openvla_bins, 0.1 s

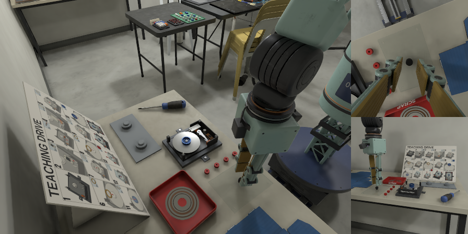R 195 158 589, 2 73 68, 8 68 -73, 34. Base. Camera 1360, -3 -73 -68

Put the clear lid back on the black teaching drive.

128 131 132 128 128 128 50 128 128 128
